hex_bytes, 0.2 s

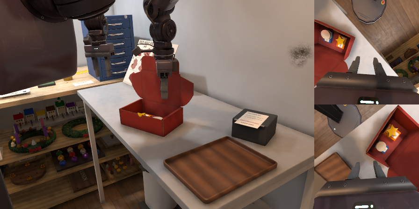R 11 267 795, -2 100 2, -3 -2 100, 40. L -237 236 992, 3 100 -2, -96 3 29, 40. Base. Camera 441, -2 36 93, 100 5 0

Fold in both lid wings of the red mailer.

76A84E74180480A369A2373E7527B980280BCE9A23800800800
